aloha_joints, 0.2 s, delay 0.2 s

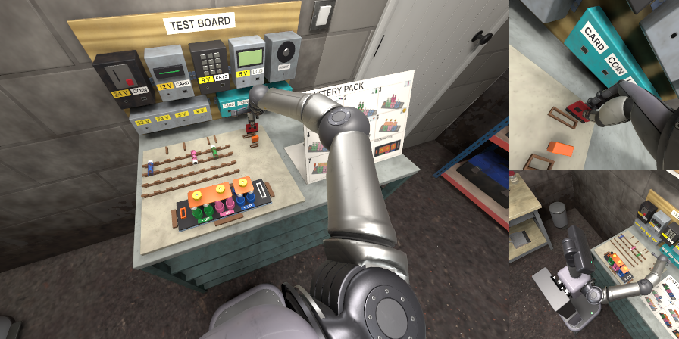R joints 108 37 50 59 92 44 -136, 681 -285 900, 0 0 -100, 96 -28 0, 0, tips 13 32 104, 20 43 106, 5 45 105, -8 34 53. Torso joints 719. Base. Head -25 52. Camera 120 -34 1384, 56 -26 -79, -42 -91 0
[1.879, 0.643, 0.878, 1.033, 1.608, 0.763, -2.380, 0.00, 0.013, 0.032, 0.104, 0.020, 0.043, 0.106, 0.005, 0.045, 0.105, -0.008, 0.034, 0.053, 0.719, 0.000, 0.000, 0.000, -0.438, 0.908]

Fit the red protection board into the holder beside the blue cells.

[1.925, 0.646, 0.894, 1.032, 1.632, 0.815, -2.414, 0.00, 0.014, 0.040, 0.102, 0.019, 0.038, 0.104, 0.005, 0.041, 0.103, -0.009, 0.034, 0.051, 0.719, 0.000, 0.000, 0.000, -0.438, 0.908]
